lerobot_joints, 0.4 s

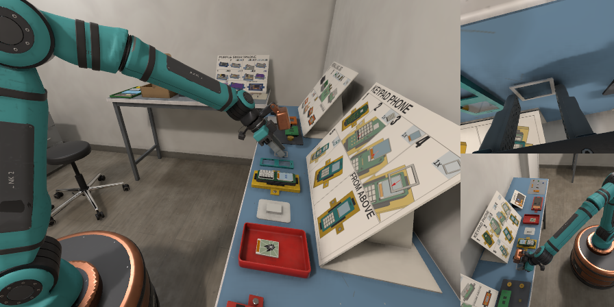R joints -59 15 104 -51 38 79, 566 644 17, 67 18 -72, -27 96 0, 41. Camera 728 -37 380, -42 77 -48, 88 47 -2
{"j1.pos": -59.4, "j2.pos": 14.6, "j3.pos": 103.8, "j4.pos": -50.7, "j5.pos": 38.5, "j6.pos": 78.6, "grip.pos": 37}

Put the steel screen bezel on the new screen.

{"j1.pos": -59.2, "j2.pos": 13.3, "j3.pos": 102.4, "j4.pos": -48.0, "j5.pos": 40.2, "j6.pos": 75.0, "grip.pos": 1}
